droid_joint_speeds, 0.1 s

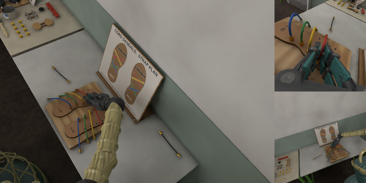R joints 113 40 56 99 -12 -53 -92, 708 -21 72, -29 78 -55, 94 34 0, 10. Torso joints 516. Base. Camera 456 -715 1206, 37 43 -82, 83 -55 8

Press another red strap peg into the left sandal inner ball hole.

[0.00, 0.00, 0.00, 0.00, 0.00, 0.00, 0.00, 1.00, 0.000, 0.000, 0.000, 0.00]
